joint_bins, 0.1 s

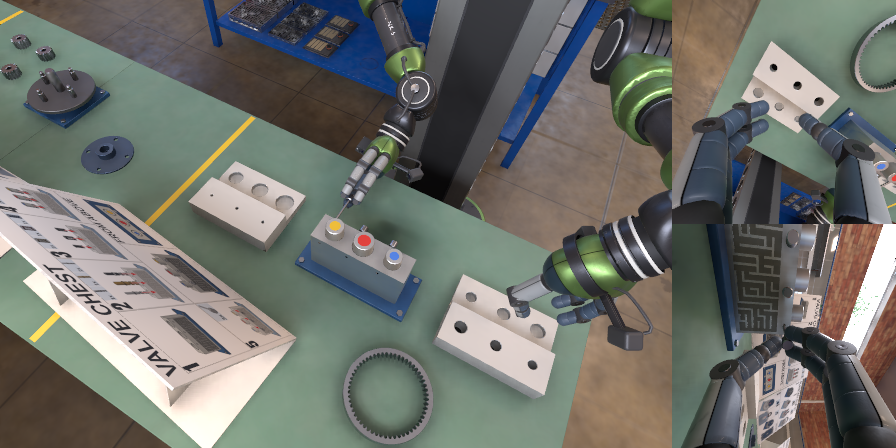R joints -51 -17 84 -62 -52 80, 452 -51 928, 100 2 7, -7 18 98, 2, tips 0 -10 145, 12 9 147, -12 8 147. L joints 13 8 102 36 -95 115, 527 266 1002, -1 3 -100, 51 -86 -3, 33, tips 0 25 146, 12 -24 147, -12 -24 147. Torso joints 775. Base. Camera 832 112 1490, -48 -24 -84, -50 87 4

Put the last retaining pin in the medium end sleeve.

128 128 128 128 128 128 0 128 128 128 128 128 128 128 128 128 128 128 128 128 128 128 66 128 128 128 128 128 128 128 128 128 128 128 128 128
